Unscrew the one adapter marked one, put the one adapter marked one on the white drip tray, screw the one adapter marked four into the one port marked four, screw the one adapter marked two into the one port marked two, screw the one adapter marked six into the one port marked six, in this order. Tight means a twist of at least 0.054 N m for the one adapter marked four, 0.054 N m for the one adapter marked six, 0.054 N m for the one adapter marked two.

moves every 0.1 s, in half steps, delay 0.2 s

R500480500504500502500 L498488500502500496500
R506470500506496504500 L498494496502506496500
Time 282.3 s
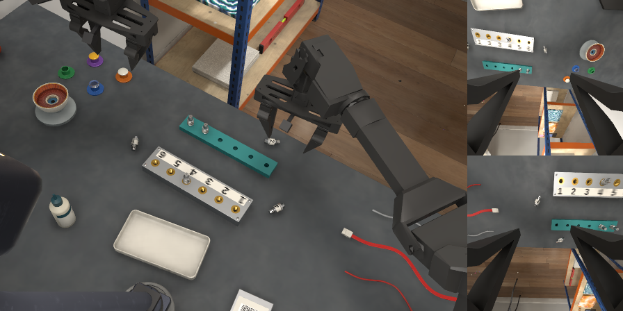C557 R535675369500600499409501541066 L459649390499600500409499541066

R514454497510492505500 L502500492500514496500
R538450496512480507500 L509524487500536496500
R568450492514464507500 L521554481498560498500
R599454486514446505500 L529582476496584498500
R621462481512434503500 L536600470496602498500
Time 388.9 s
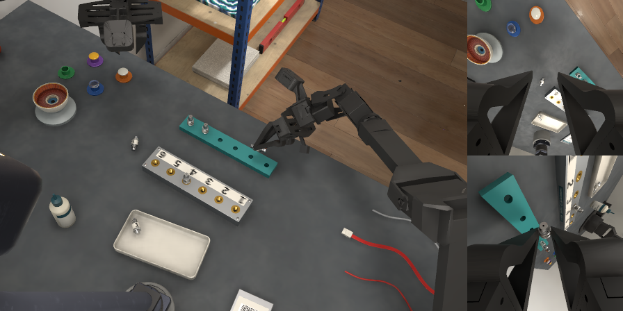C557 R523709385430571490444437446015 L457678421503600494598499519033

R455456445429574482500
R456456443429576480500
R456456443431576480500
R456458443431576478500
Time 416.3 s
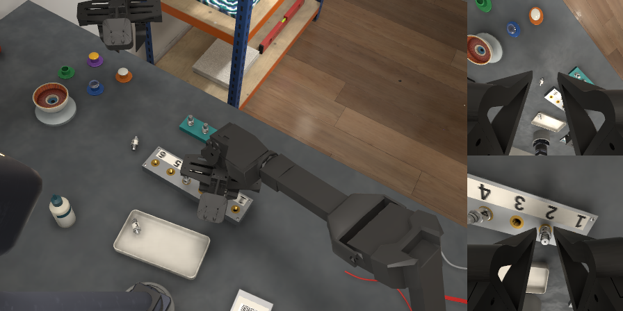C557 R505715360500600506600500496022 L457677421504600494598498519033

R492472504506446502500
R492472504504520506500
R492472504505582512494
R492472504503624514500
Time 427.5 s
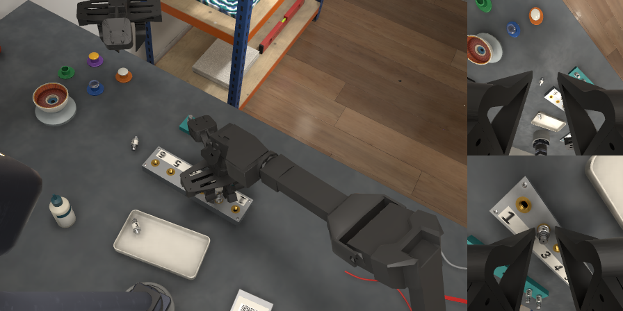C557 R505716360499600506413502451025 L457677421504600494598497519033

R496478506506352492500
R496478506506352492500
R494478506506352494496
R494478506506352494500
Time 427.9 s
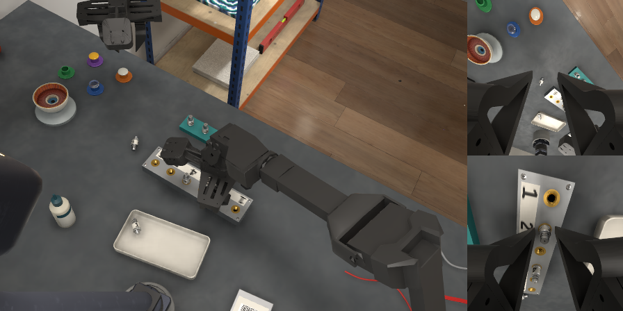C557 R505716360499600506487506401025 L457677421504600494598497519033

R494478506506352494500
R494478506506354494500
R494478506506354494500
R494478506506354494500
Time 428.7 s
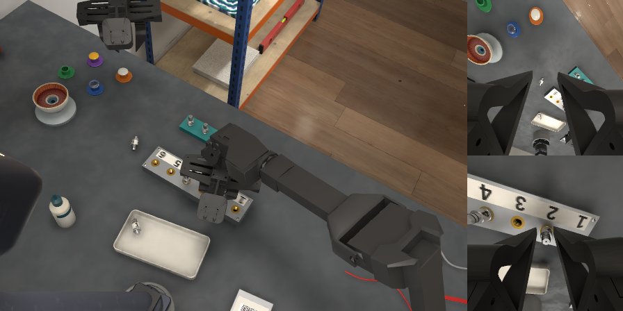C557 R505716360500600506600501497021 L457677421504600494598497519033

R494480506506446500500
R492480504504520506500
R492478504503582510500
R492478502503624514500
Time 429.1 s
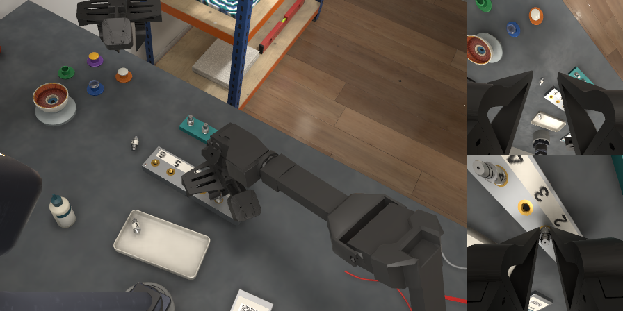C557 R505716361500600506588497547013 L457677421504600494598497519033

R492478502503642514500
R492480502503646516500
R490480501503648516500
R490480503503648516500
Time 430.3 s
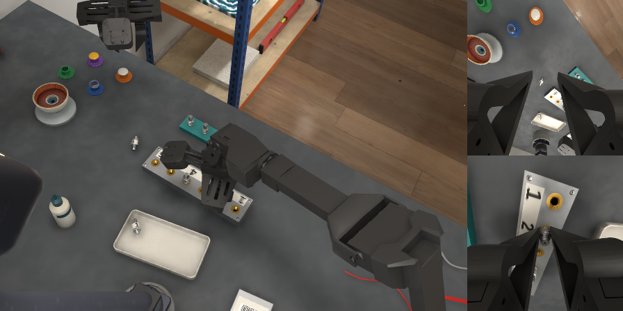C557 R506716360500600506485506401013 L457677421504600494598497519033

R488480507503648516500
R488480507503650516500
R491480509503650516500
R491480509505648516500
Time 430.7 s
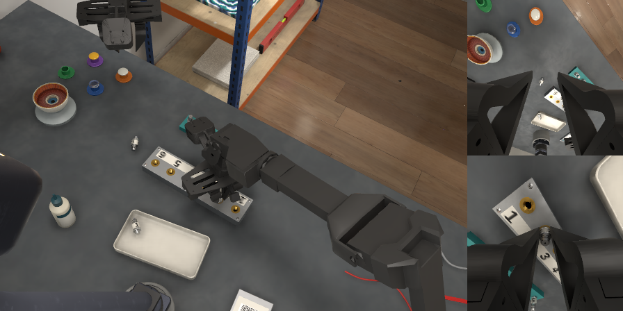C557 R505716360500600506411503454013 L457677421504600494598497519033

R490480507505648516500
R492480506505648516500
R492480506503648516500
R492480506503648516500
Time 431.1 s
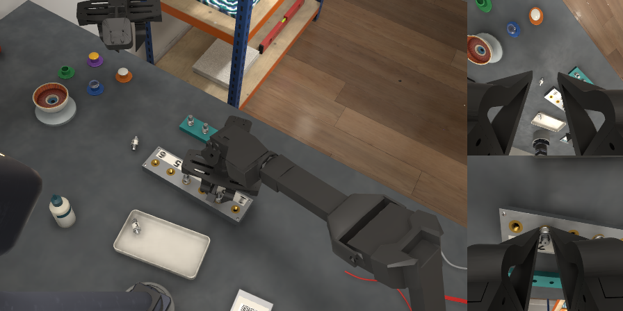C557 R505716360500600506406498535013 L457677421504600494598497519033

R494480506503642516500
R494480504505604514500
R494480504505560510500
hold
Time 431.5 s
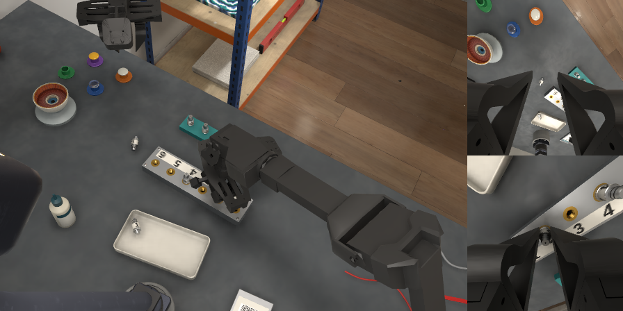C557 R505716360500600506460494591014 L457677421504600494598497519033

hold
R494478504504548508500
R494480504503594512500
R494480504503628514500
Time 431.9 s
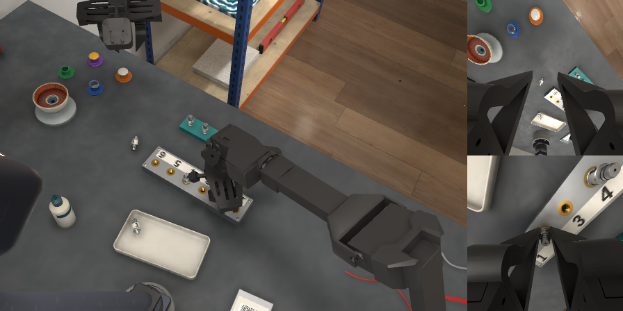C557 R505716360500600507476493597013 L457677421504600494598497519033

R494480504503632514500
R494480504503600512500
R494480502502560508512
R494480502502528506500
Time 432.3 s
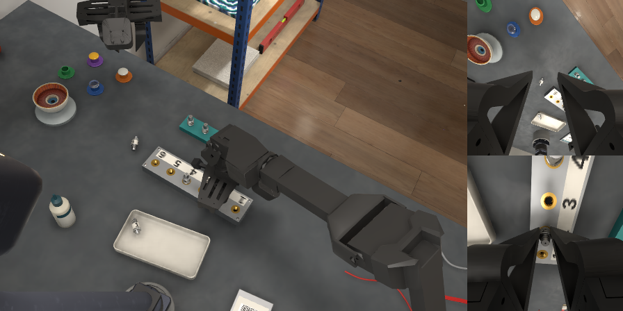C557 R505716361500600507539494592014 L457677421504600494598497519033

hold
hold
hold
hold
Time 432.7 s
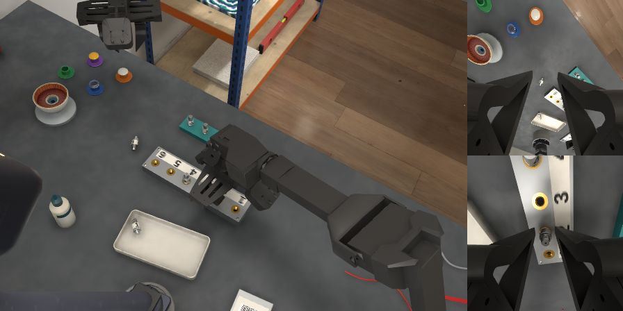C557 R505716361499600507555494583026 L457677421504600494598497519033

R492460504506500506504 L500482500
R492438506508500507500 L500484500504500496497
R496416506 L502488500502494500500
R502394506508496507500 L502490502504482504500
R526380504508490506500 L502490502507460510500
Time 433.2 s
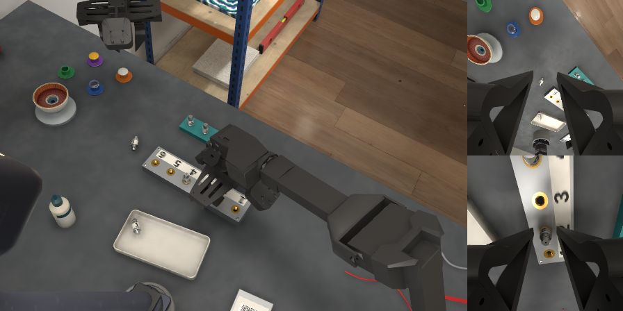C557 R505716360500600507555495583030 L457677421504600494598497519030

R556378503506484504500 L502490500513438515500
R591380506506478502500 L498496496519420519500
R619386507504472500503 L495504488523408519500
R635390508504468500500 L497508482529404512500
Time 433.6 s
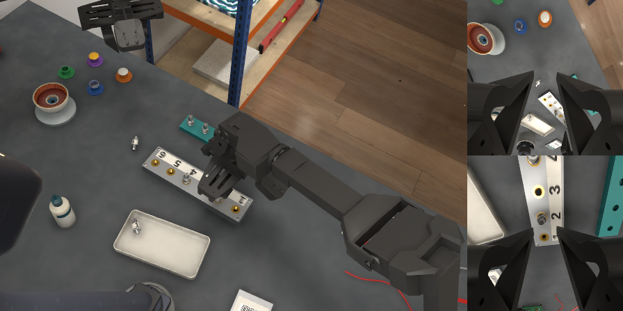C557 R510705360500600507550494586030 L457677421498600498591502542030

R645392507504466500500 L499512476534404506500
R647396505504466500500 L498518474538406502500
R647402505504466498500 L500524472542408497500
R638406504504468498500 L498534470542412495500
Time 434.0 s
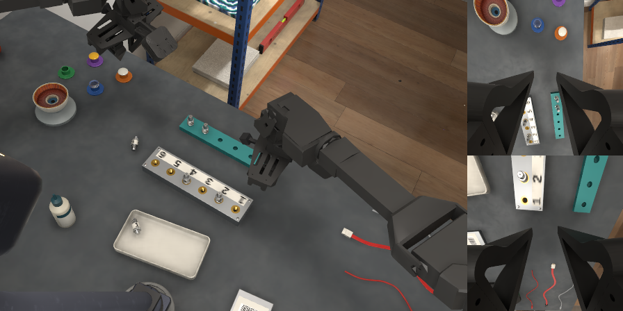C557 R530694361502600506533494594033 L456679419488599509556499583030

R626408502504470500500 L498544468544414493500
R598416502506478500500 L498548470546418491500
R568428502506486502500 L500548472547420487500
R538444500 L502548474547422481500
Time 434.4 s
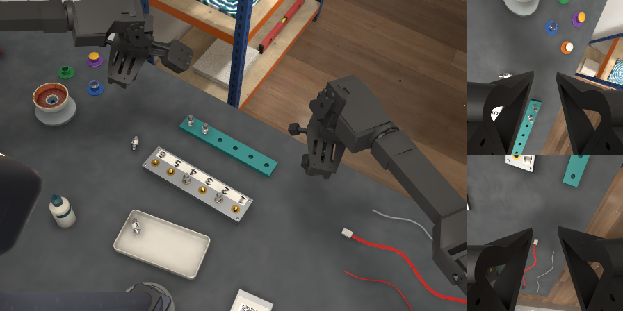C557 R550684363503600505514495599033 L456686414480595522508479597030

L503548476549426475500
L503546476548428471500
L503544476548432467500
L502542474548434461500
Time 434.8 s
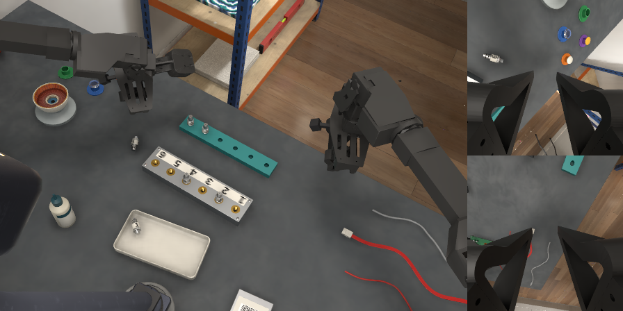C557 R556680362504600503510496599033 L456694410476590536463457582030

L504540474547438457500
L504540474545442453500
L504540474543444449500
L504540472541448445500
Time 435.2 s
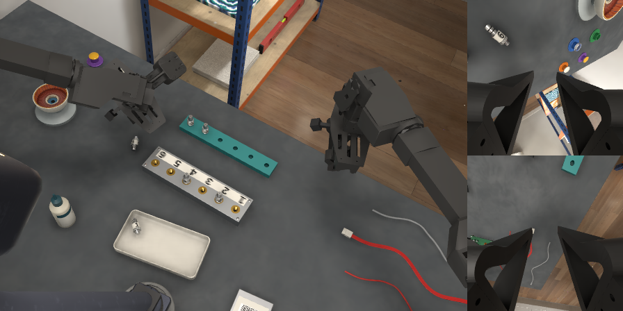C557 R556680362504600503510496599033 L456701407478584550427452548030

L502540472537450442500
L502540474534454438500
L503540476530456436500
L503540482526460438500
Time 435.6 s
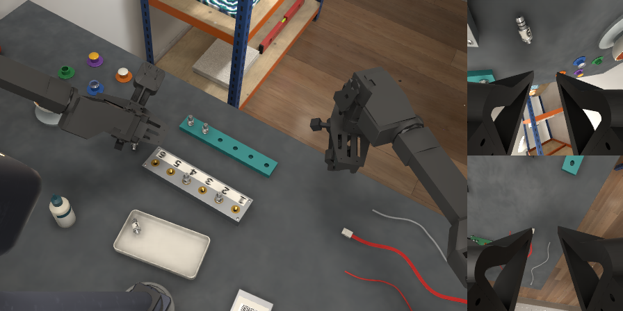C557 R556680363504600503510496599033 L456707403485577562405471512030

L503538488521466443500
L502530494513476455500
L502522498508486469500
hold
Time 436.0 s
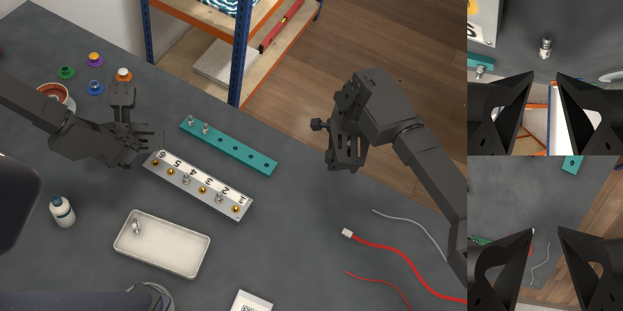C557 R556680363504600504510496599033 L457713400494571570401505486030

hold
hold
hold
hold
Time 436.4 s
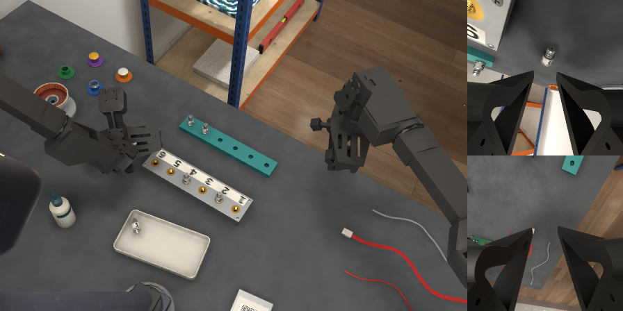C557 R556680363504600504510496599033 L457715400498570571403515482030

L500504498502504500500
L502508500502508498500
L502516500502514498500
L504522502502518498500
L502524500502518500500
L502524498
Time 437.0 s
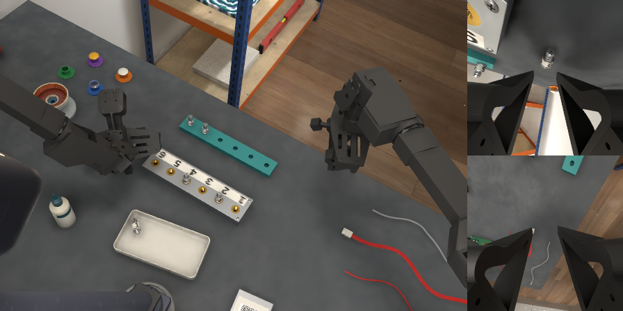C557 R556680363504600504510496599033 L457717400500570572402516484030

L502520498502508500500
L502514498
hold
L500504498
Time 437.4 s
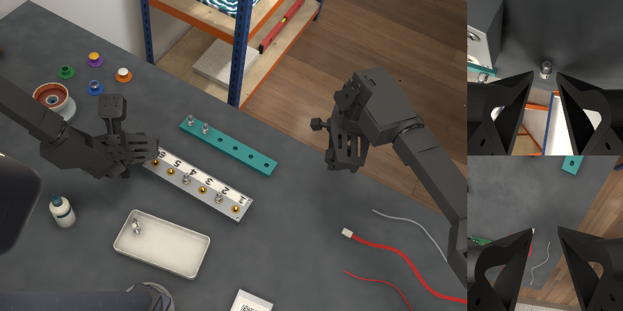C557 R556680363504600504510496599033 L457720400505569572402516491030

L500504498500502500479
hold
hold
hold
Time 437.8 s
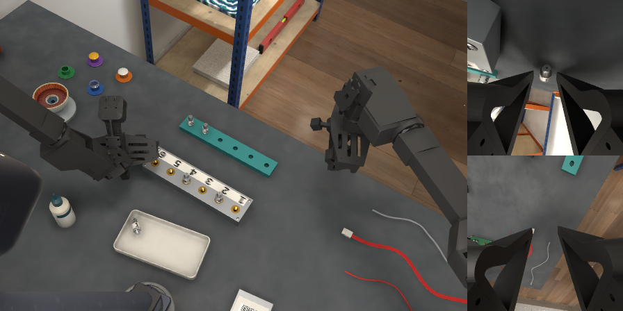C557 R556680363504600504510496599033 L457721400505569572402516492028

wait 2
L504500498
L510484497500500494500
L516468497500500492500
L516454497499500490500
L516440497
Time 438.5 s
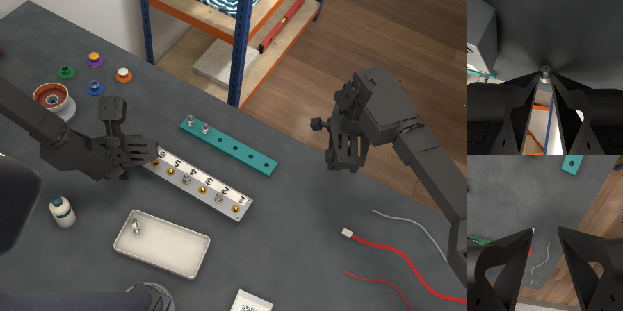C557 R556680363504600504510496599033 L457721400505569572401515493015

L516430497499500490500
L514428495
L512436497
L512446497499500490500
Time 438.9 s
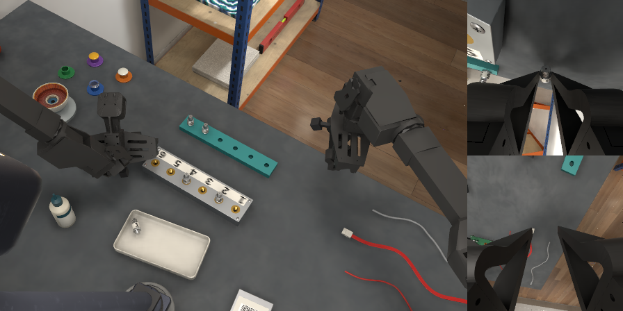C557 R556680363504600504510496599033 L457718400505569572401515492015

L514456499
hold
hold
hold
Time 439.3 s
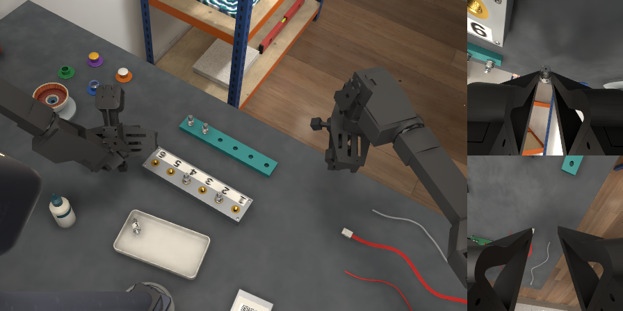C557 R556680363504600504510496599033 L457712400505570572401515492015

L512470499
L512466499500500494500
L512464495496496502500
L511462491491490513500
